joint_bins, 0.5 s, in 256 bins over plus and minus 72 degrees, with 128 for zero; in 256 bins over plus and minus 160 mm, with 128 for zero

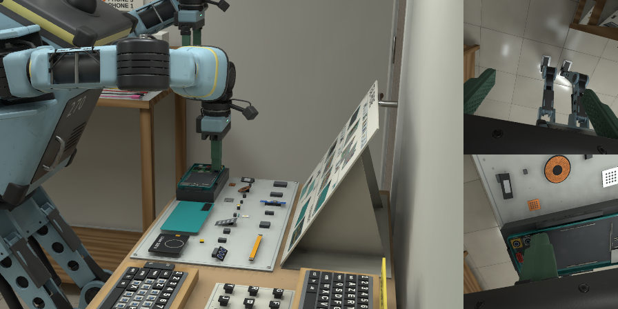R joints 127 25 -106 107 -85 77 81, 457 -76 903, 0 0 -100, -1 -100 0, 0. L joints 140 57 -77 131 122 -105 80, 329 231 1105, 0 0 -100, 0 -100 0, 110. Torso joints 400. Base. Camera 757 -1616 1405, -16 94 -29, 98 17 1

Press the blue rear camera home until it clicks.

127 128 127 128 127 127 128 0 128 128 128 128 128 128 128 255 128 128 128 128
